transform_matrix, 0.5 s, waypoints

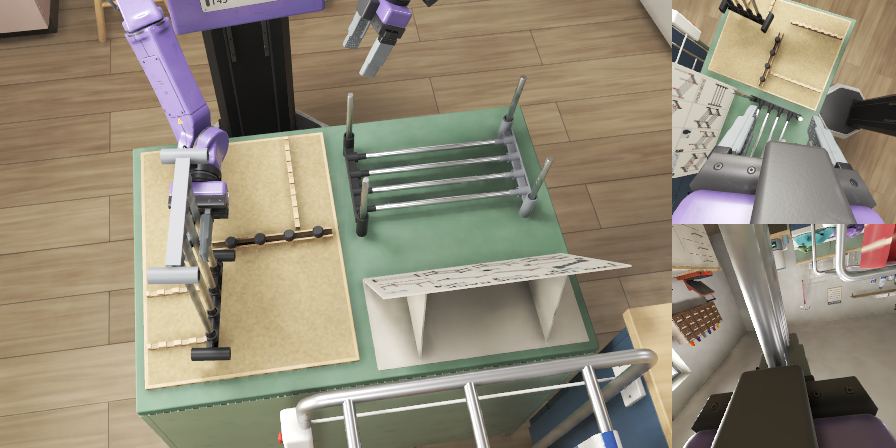R 713 -188 287, 98 -21 -1, 21 98 0, 16. L 427 163 356, 21 -46 -86, -98 -12 -17, 74. Base. Camera 1274 -91 1357, -46 12 -88, 23 97 1
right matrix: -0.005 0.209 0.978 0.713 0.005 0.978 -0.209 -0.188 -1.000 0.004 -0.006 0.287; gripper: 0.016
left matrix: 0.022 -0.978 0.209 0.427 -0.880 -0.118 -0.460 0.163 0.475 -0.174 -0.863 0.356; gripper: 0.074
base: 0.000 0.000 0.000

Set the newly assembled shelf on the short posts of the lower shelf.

right matrix: -0.002 0.209 0.978 0.713 0.004 0.978 -0.209 -0.188 -1.000 0.004 -0.003 0.357; gripper: 0.000
left matrix: 0.022 -0.978 0.208 0.427 -0.880 -0.118 -0.461 0.162 0.475 -0.173 -0.863 0.425
